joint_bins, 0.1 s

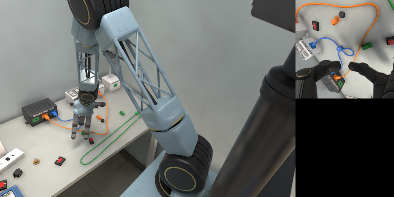R joints -12 35 -22 126 -46 -9 -96, 695 -98 110, 45 -13 -89, -66 62 -42, 17, tips 0 -21 158, 30 125 157, 0 19 161, -30 125 157. Torso joints 537. Base. Camera -38 425 879, 43 -69 -58, -79 -60 12

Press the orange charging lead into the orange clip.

127 128 124 130 121 125 120 29 128 128 128 128 128 128 128 128 128 128 128 128 128 128 128 128
